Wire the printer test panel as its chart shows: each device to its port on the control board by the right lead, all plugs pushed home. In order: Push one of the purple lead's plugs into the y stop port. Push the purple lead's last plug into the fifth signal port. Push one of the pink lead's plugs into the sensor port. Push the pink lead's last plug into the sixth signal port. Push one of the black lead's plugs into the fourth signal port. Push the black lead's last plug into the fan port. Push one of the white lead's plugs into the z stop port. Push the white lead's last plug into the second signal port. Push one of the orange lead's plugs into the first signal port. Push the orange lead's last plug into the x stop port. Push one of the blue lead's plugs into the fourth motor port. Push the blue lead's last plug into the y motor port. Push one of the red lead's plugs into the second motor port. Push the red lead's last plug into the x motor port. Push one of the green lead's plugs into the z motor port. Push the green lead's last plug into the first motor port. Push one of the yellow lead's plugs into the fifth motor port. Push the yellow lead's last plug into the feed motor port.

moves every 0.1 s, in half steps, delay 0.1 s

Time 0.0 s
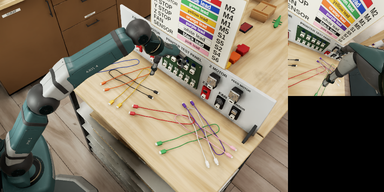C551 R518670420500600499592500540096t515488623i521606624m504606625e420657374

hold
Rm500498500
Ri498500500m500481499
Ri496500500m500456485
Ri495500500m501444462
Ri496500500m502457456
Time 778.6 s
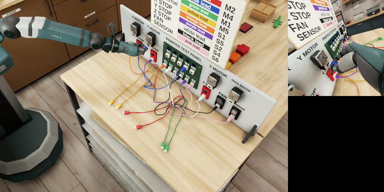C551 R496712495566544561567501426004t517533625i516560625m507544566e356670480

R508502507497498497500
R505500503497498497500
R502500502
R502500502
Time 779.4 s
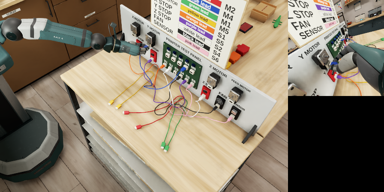C551 R498712497566544561568498427004t516533625i516560625m507544566e357673481

hold
Rt501508498i501492497
Rt501507498i501493498
hold
hold
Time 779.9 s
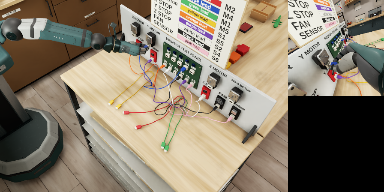C551 R498712497566544561568498427004t516533625i516560625m507544566e357673481

R502500502502500502500t502510497i502489497
Rt502513496i502487495m500501499
R500500502502500502500t502514496i502485495m500501498
R500498502502500502500t503517495i503483494
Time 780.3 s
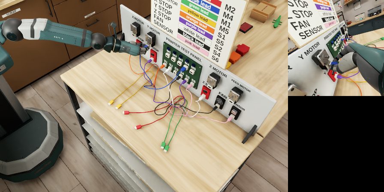C551 R498712497566544561568500427004t516533625i516559625m507544565e357673481

R501498504502500502500t503520494i504481493m500500498
R503498503503500503500t503522492i504479491
R503500505503500503500t503524491i503476489
R504500507503500503500t504526489i502473487
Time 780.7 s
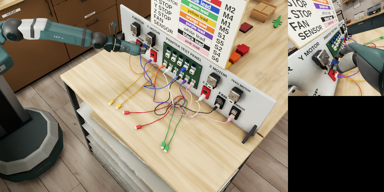C551 R498712497565544561568502426003t516534625i519559626m507545563e357674481

R506500509505500503500t502527488i501475488
R506500509
R506502509502500502500t503527489
hold
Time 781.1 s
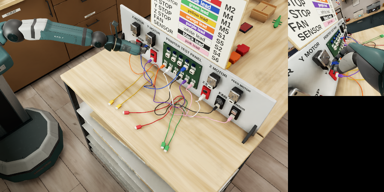C551 R499712498565544562567505426002t513535624i518559626m507545563e357675481

R504502509
hold
hold
R503504512505502505500t506529487i503470485
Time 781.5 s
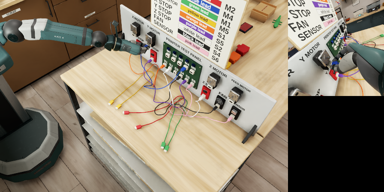C551 R499711498565544562567506426002t513536624i518559626m507545563e357675481

R501504514510502508500t507532486i504468484
R503506516508502507500t507532485i504467483
R505506515
R505506515495496497500
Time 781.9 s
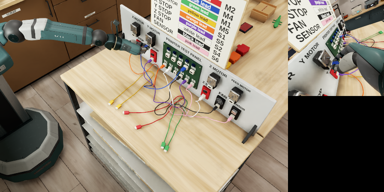C551 R499711498565543563565512425001t512537624i517560626m507545563e357676481

R507504515490494492500t509531486
R506502517490494492500
R504502520493496495500
R505504521500498500500
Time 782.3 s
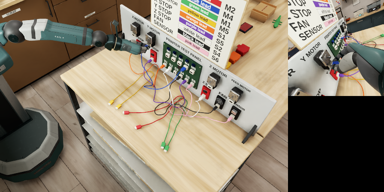C551 R499711498565544562567506426000t512537624i516561626m507545563e358676481

R503506522505500505500t507531485
R505508521510502510500
R506508519512504510500
R508508517508502507500
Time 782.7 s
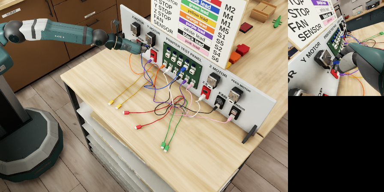C551 R499711499564543563566512425000t510539623i516562626m507545563e358677482

R507506515
R505506515496496499500
R503506516493496495500
hold
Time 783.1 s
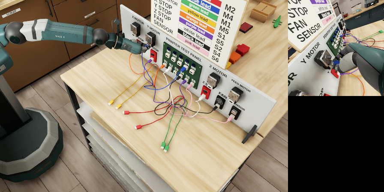C551 R499711499564544563565513425000t509540622i516562626m507545563e358678482

hold
hold
R503508512498498498500t508523490i505469486
R502508508495498497500t508519492i504473488
R501508506495498497500t507517494i503475490
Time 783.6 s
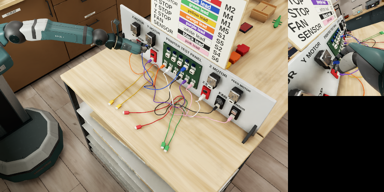C551 R499711499564544563566510426000t510540623i516562626m507545563e358677482

R500508502497498497500t506515495i504477492
R500508502497498497500t506514495i504479492
R500508502t505514495i504480493
Rt504513496i503481494
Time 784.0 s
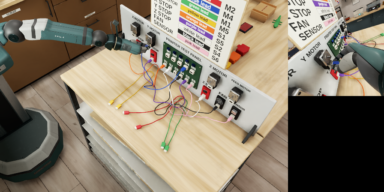C551 R499711499565543563567507426000t511538623i516562626m507545563e357676482

R500506502t503512496i502482494
hold
hold
R500504502t502511497i501484495
R500502500t502510497
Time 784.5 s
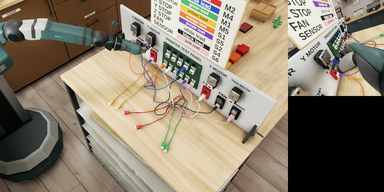C551 R499712499565543562567506426001t512538623i516562626m507545563e357675481

R498502500i502486495
R498502498t502509497i502486496
R498502498500500500500i502487496
R497502497t501509497
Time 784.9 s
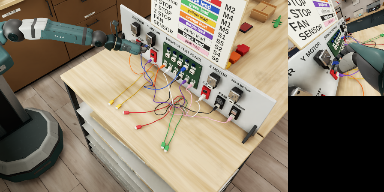C551 R499711499565543562567506426002t511537624i516562626m507545563e357675481

hold
hold
hold
R500500498t501506498i501490497
R500500500t502505499i501492498m500500501
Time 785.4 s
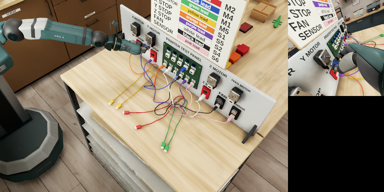C551 R499712498565543562567506426002t511537624i516562626m507545563e357674481

Rt502504499i501493498m500500502
Rt503503499i501494498m500500503
Rt502503500m500499504
Rt502502500i500495499m500499504
R498500498m499499504
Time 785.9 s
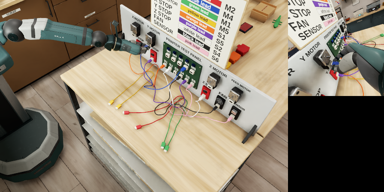C551 R499712498565543562567506426003t512535624i516562626m507544566e357675481

R497500497
R495500495m500500502
R494502493m500500502
R492500493
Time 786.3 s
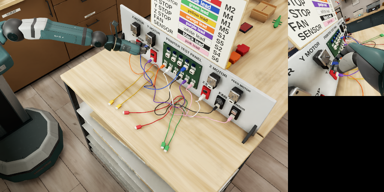C551 R498712498565543562567506426003t513535624i515562626m506543569e357674481

R495498495500500500500
R497500497
R497500497m500500501
hold
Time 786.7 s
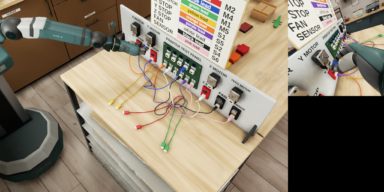C551 R497712497565544562567506426003t513534625i515562626m506543571e356672481

hold
R500500500500500502500i501496499
hold
R500500500500500500500
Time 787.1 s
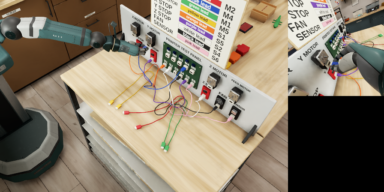C551 R497712497565544562566506426003t513534625i515561626m506543572e356672481

R498500498t501505499i501495499
R487500488499502496500t501506498i501494498m500500499
R477500478498502492500m500501498
R465502473498502490500
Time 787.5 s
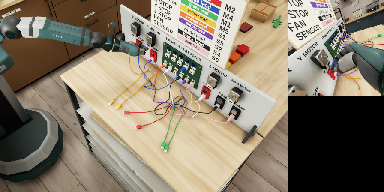C551 R497712497565544562566506425003t513534625i516561626m506543572e356670480

R457506472498502490500m500500498
R444516479497502495500
R430526487496500501500t500507498i500493498m500500498
R413540494495498505500t500508498m500500497
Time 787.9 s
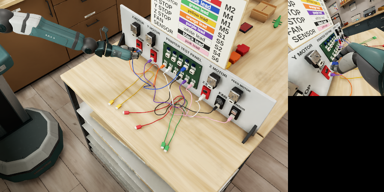C551 R487714490569540560565500424003t513534624i516561626m506544569e351659478

R402552499493498508500t500509498i501492498
R398562502492496510500t500510498i501491498m500500497
R402566503492496512500m500500497
R417568506492496510500t501509497
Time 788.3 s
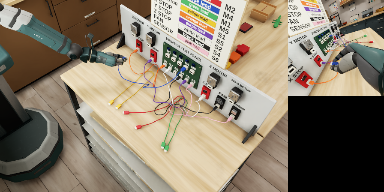C551 R468724489567546558566499425003t512535624i516561626m506544566e344648478

R436564506493496508500i502491497m500501498
R460554507m500501498
R479542505499498504500t502506499i501493498m500501499
R489534505t503504499i500495499m500500501
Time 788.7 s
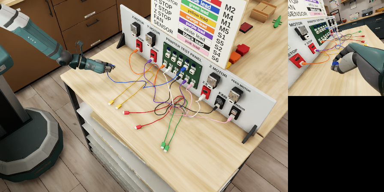C551 R454736489564551557567499426003t511535624i516561626m507544564e343646478

R494532501m500499503
R498532500t503506498m500499504
R500530500i501494498
R500528500
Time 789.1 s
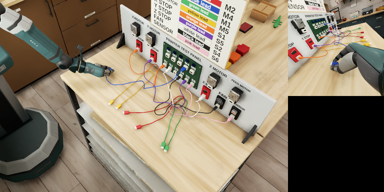C551 R452744489563553558568500426003t513535624i515561626m507544566e345649478

R500526498
R500516498
Rt499505499m500500501
hold
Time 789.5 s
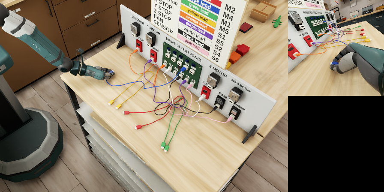C551 R452749489563552558568500426003t515535624i516562626m507544567e347653478

Rt497506499i501492498m500500499
R500506500t498505499i501494499m500500499
Rt499502499i500498499
Rt500498500i500501500m500500501
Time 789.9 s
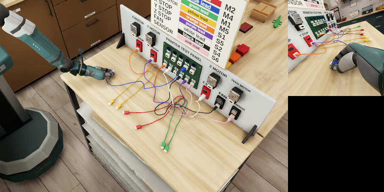C551 R452749489563552558568500426003t516535624i516562626m507544567e347652478

Rt500496500i500503500
Rt500494500i500505500
Rt499490500i499508500m500500502
Rt498490500i498509499
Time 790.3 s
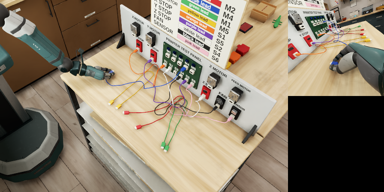C551 R452749489563552558568500427006t517533624i516563626m507544568e347653478

Rt498490500m500501503
Rt498493500m500500502
Rt498495500i499504500m500500502
Rt499506499i500497500m500499503
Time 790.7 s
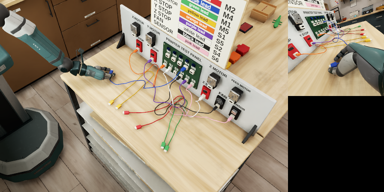C551 R452749490563552558568500427018t516524624i515569625m507544570e347653478

Rt500520496i502485497m500499500
Rt502532490i504473491m500500497
Rt503533487i505470487m500500497
R500498498t501521492i503481492m500500497
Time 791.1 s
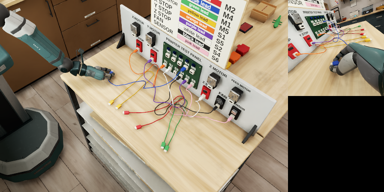C551 R452749489563552558568500427003t517534622i516561623m507543571e347653478

R495486495497500505500t500513496i502487496m500500497
R490470490493498508500t499506499i501495499
R476456476485496516500t499498501i500503501m500500497
R468456464478494523500t499496501i499505501m500500497
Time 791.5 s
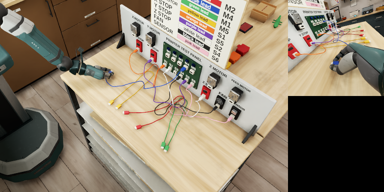C551 R451747488561555557568500427003t517535623i516561624m507544567e345650478

R470466464480494521500m500501499
R478478474487496515500t499499501i499501501m500500502
R489490488494498510500t499493501i499503501m499500509
R497494497m500498505
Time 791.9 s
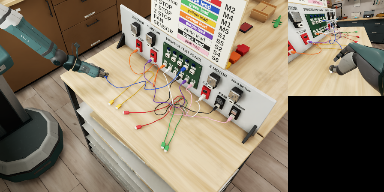C551 R445740481551570551571500429009t516531624i515566625m507544566e338640475

Rt500495500i500502500m500498504
Rm500500502
hold
hold
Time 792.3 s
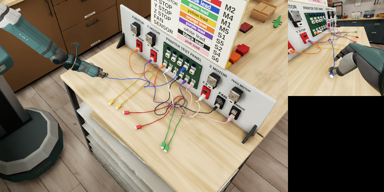C551 R445739481549571550571500430015t515526624i515568625m507542572e337639475

Rm500501502
hold
hold
hold
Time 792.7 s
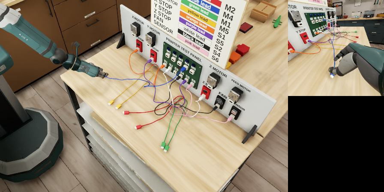C551 R445739481549571550571500430016t515526624i515569625m507543574e337639475

hold
hold
hold
hold
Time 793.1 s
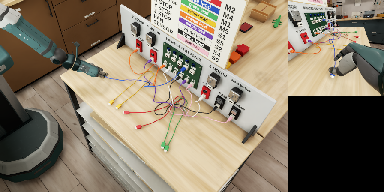C551 R445739481549571550571500430016t515526624i515569625m507543574e337639475

hold
hold
hold
hold
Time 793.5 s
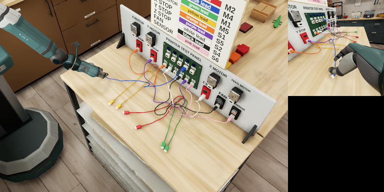C551 R445739481549571550571500430016t515526624i515569625m507543574e337639475

hold
hold
hold
hold
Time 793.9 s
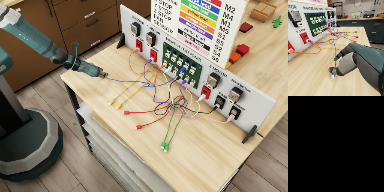C551 R445739481549571550571500430016t515526624i515569625m507543574e337639475

hold
hold
hold
hold
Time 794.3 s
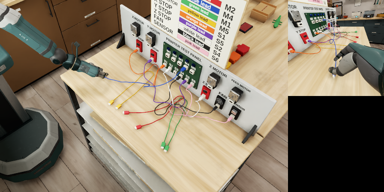C551 R445739481549571550571500430016t515526624i515569625m507543574e337639475

R493490504492494500500
R486478509484488501500
R475462518474478504500
R466454524464470506500
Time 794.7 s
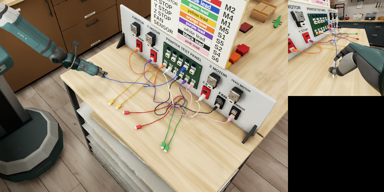C551 R444738481548573549573498432016t515526624i515569625m507543574e335638475

R460454531457462507500
R457464538451456509500
R458478542448452507500
R459490546448448505500
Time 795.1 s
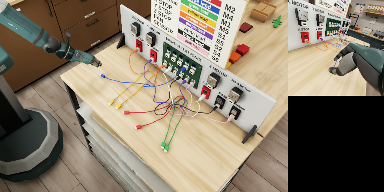C551 R436730486535586537587485452016t515526624i515569625m507543574e326630477

R459496546448448505500
R459498546448446505500
R456500544447446503500
R456500544449446503500
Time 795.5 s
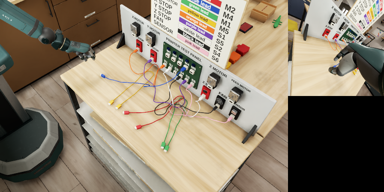C551 R425728494522597508597477501016t515526624i515568625m507543574e320626481

R457500546451444502500
R459500546451444500500
R460502541455446500500
R465500536459450499500
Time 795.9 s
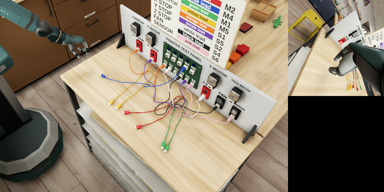C551 R416728502525595481588486546016t515526624i515568625m507543574e314623484

R475500528469462499500
R484502520482476500500
R492500512492488500500
hold
